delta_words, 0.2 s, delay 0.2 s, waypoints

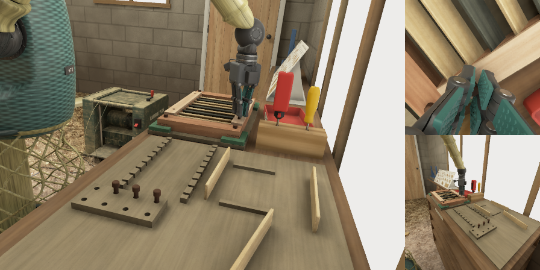R 139 256 895, 0 100 0, 92 0 39, 8. Base. Camera 344, 3 36 93, 100 -7 0

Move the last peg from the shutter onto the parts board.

R ccw 48 close 8 B500500499
